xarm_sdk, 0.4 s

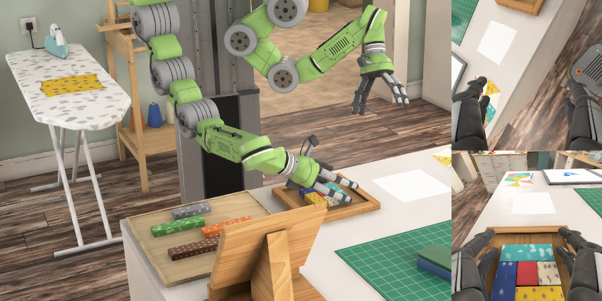R 570 169 46, -14 85 -50, 99 16 0, 104, tips 18 -60 147, 18 60 147, -18 60 147, -18 -60 147. L 302 399 130, 47 -9 -88, -74 -59 -33, 126, tips 18 74 147, 18 -74 147, -18 -74 147, -18 74 147. Base. Camera 2163 -430 857, -90 18 -39, 22 97 -6
right.set_servo_cartesian([569.6, 169.1, 45.7, 179.8, -59.8, 99.5])
right.set_gripper_position(704)
right.move_thumb(18.4, -60.3, 146.7)
right.move_index(18.4, 60.1, 147.0)
right.move_middle(-18.4, 60.1, 147.5)
right.move_ring(-18.4, -59.9, 147.4)
left.set_servo_cartesian([302.1, 398.7, 129.5, -159.4, -19.9, -58.9])
left.set_gripper_position(850)
left.move_thumb(18.4, 74.0, 146.6)
left.move_index(18.4, -74.1, 146.5)
left.move_middle(-18.4, -74.1, 146.5)
left.move_ring(-18.4, 74.1, 146.5)
base.move(0.0, 0.0, 0.0)

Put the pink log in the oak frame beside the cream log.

right.set_servo_cartesian([577.4, 155.4, 76.6, 179.9, -59.7, 91.6])
right.set_gripper_position(712)
right.move_thumb(18.4, -60.7, 147.3)
right.move_index(18.4, 60.6, 146.9)
right.move_middle(-18.4, 61.3, 146.7)
right.move_ring(-18.4, -61.2, 146.6)
left.set_servo_cartesian([301.9, 398.7, 129.6, -159.3, -19.9, -58.9])
base.move(0.0, 0.1, 0.0)
